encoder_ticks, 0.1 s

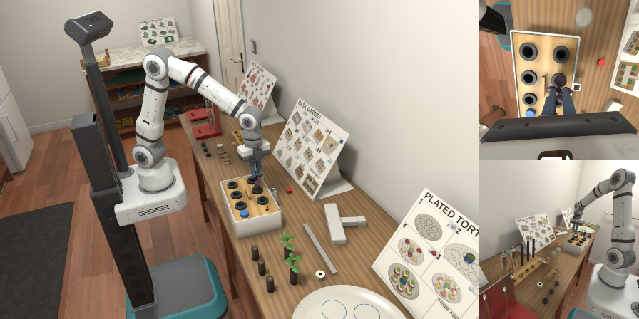R joints 40 16 109 0 55 44, 424 -301 169, 0 0 -100, 99 11 0, 11. Torso joints 511. Base. Camera 87 -1404 920, 21 83 -51, 95 -30 -10
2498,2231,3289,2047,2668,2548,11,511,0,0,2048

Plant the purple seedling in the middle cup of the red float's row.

2498,2233,3291,2047,2663,2548,23,511,0,0,2048
